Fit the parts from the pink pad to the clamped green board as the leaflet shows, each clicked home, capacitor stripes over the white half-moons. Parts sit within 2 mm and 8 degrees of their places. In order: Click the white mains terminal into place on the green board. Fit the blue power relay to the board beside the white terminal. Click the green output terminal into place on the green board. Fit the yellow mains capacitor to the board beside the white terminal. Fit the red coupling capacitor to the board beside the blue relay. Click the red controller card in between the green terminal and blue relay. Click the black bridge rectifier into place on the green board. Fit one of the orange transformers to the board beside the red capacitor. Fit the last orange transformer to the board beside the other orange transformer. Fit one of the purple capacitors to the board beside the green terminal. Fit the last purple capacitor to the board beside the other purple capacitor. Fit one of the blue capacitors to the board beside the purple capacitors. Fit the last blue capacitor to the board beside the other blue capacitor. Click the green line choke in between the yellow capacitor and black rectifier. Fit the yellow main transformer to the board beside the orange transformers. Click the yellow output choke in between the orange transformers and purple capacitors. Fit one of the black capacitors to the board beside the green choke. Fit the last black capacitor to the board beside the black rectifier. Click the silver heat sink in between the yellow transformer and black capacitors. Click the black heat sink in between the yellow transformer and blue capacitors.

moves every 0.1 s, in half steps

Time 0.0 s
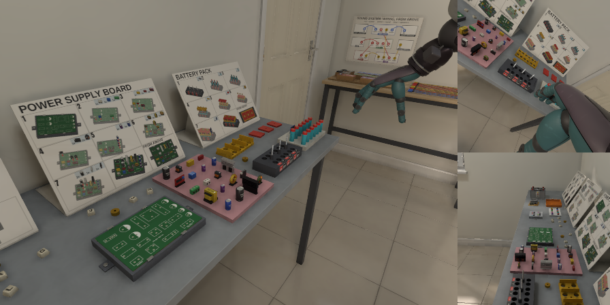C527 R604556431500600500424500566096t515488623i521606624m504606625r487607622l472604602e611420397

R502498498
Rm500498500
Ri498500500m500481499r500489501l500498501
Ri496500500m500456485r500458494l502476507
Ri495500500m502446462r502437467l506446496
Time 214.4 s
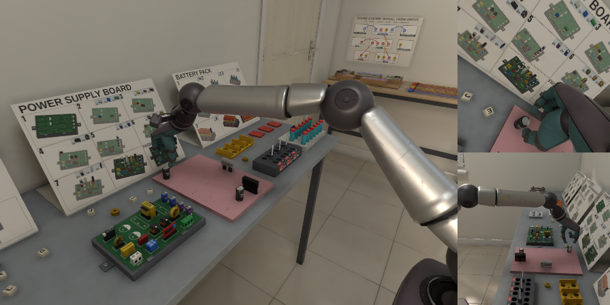C527 R454596432500600500421500561018t515524624i515570625m506543574r490541565l478539560e560536382

Rr500499501
hold
hold
R502512500
R502524500
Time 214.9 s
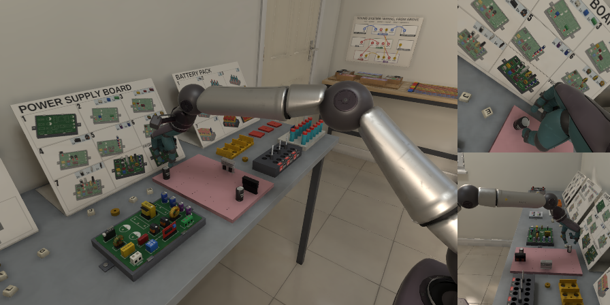C527 R454597432500600500421500561018t515524624i515570625m506543574r490540566l479539560e559536383

R502532500
R502532500
R502522500
hold
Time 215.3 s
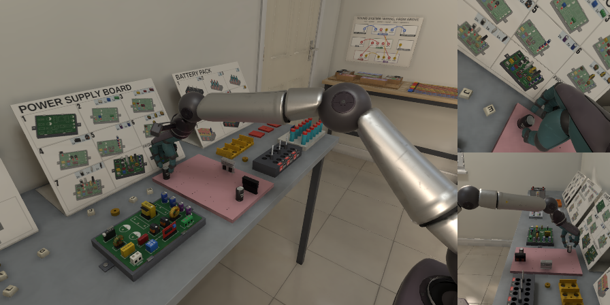C527 R454602432500600500421500561018t515524624i515570625m506543574r490540566l479539560e559537383

hold
Rt500505500i500495500
hold
Rt500505500i500495500
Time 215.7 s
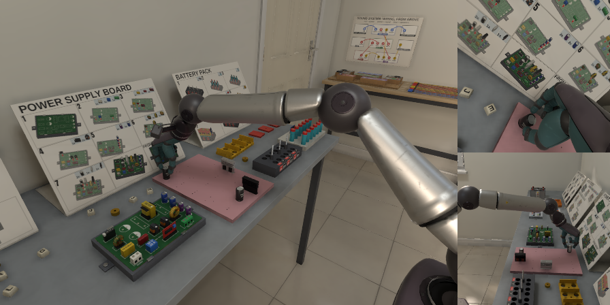C527 R454602432500600500421500561013t515527624i515567626m506543574r490540566l479539560e559538383

Rt500504500i500495500
Rt500504500i500495500
Rt500499500
Rt500504499i500495498l500500499
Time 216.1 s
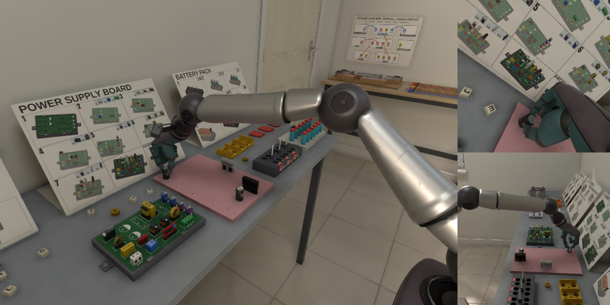C527 R454602432500600500421500561009t515529625i515564626m506543574r490540566l479539560e559538383

Rt501509497i501491497m500500497r500500497l500500497
R502496500t501514496i502488496
R502478500m500500497r500500497l501500497
R502456494m500500497r500500497l501501498e502494498
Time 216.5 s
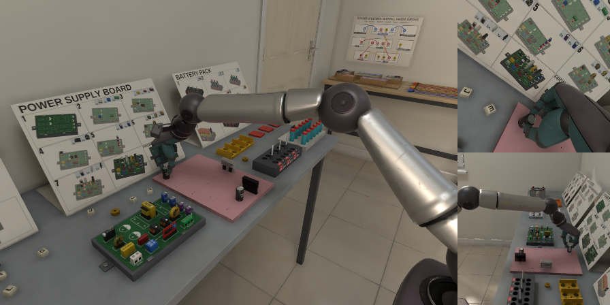C527 R454602432500600500421500561008t515530624i515562625m506544571r490540563l479539557e559537383

R500432470t501511497i501490497m500500497l501501498e507478486
R500420440t501507498i501494498m500500497r500500497l500500498e510460471
R496432406t501505499i501495499m500500497l500500498e511446455
R492452378m500500497r500501498e511440445
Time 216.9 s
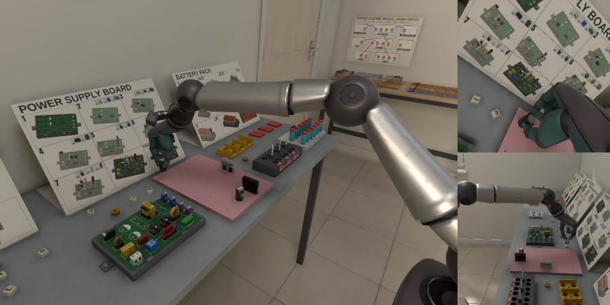C527 R453591425499600500421499561008t515530624i516563625m506544567r490540560l479540554e561532379

R491474364502502500500l500501499e508442439
R493488358t500506499r500502499
R493494354
R493498354
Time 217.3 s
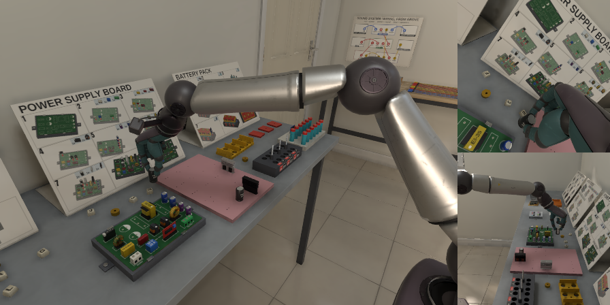C527 R452588403499600501421499562008t515530624i516563626m506544566r490542558l479541553e562523369

R493500354500500502500
R493504356
R493518360
R494534372500502500500
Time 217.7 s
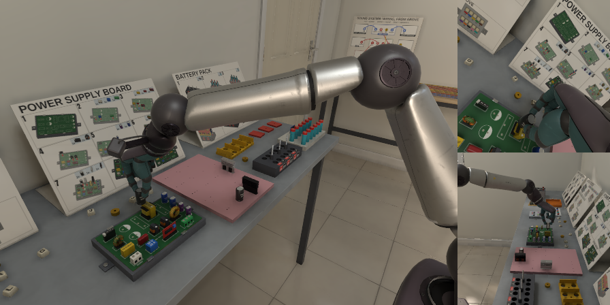C527 R450589380498600501421498562008t515530624i516563626m506544565r490542558l479541553e561517359

R496548406
R498554442
R500542474
hold
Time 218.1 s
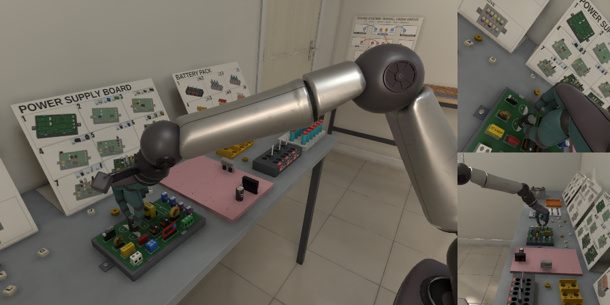C527 R449597368499600502422498562008t515530624i516563626m506544565r490542558l479541553e558517353

hold
hold
hold
hold
R502500498498500500500
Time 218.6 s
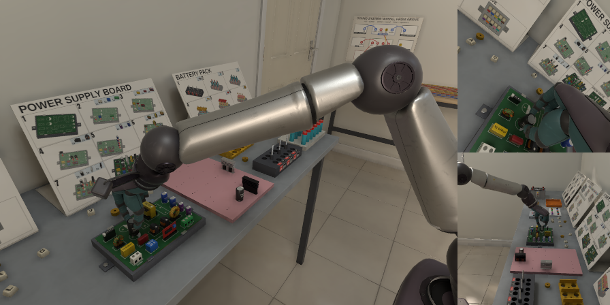C527 R449598368499600501422498562008t515530624i516563626m506544565r490542558l479541553e557517353

R504500498498500498500
hold
hold
R502498500
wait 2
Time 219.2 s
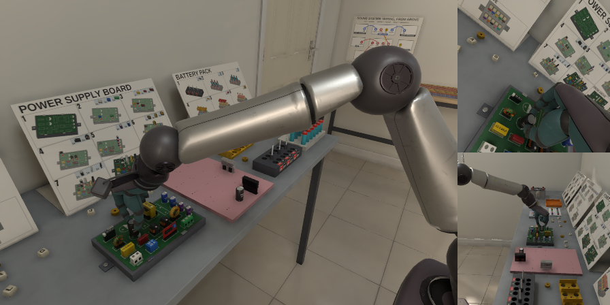C527 R449598368500600501422499562008t515530624i516563626m506544565r490542558l479541553e557518353

R502500502
hold
R502502504
R502502502
R502504502
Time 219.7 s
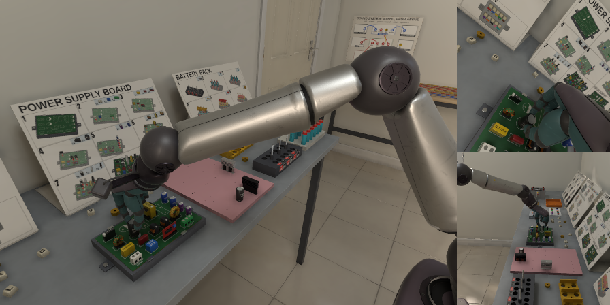C527 R449599368500600501422499562008t515530624i516563626m506544565r490542558l479541553e557518354

R502504500
hold
hold
hold
Rt501504499i500496499
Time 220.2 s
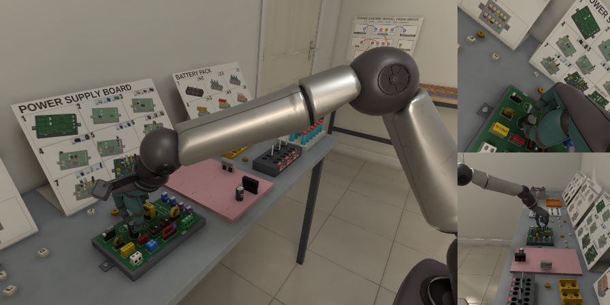C527 R449600368500600501422499562008t515530624i516563626m506544565r490542558l479541553e557518354

Rt500502500i500499500
Rt500499500i500501500
Rt500497500i500503500
Rt500496500i500504500
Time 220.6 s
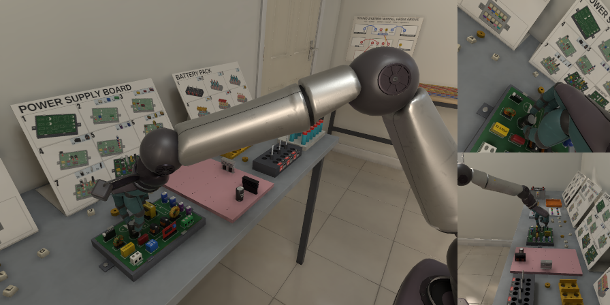C527 R449600368500600501422499562012t515528625i516565626m506544565r490542558l479541553e557518354

hold
Rt500499500i500502500m500500502r500500502l500500502
Rm500498504r500500503
R502496500m500498504r500500504
